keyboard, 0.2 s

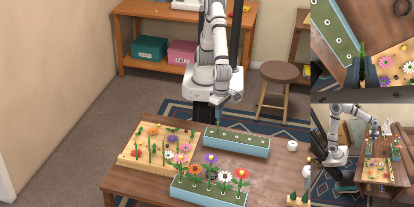R 261 1047 1363, 0 100 1, -67 1 -75, 7. Base. Camera 1279, -2 58 81, 100 3 0

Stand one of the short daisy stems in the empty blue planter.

> d46 f1 w5 q5 x3
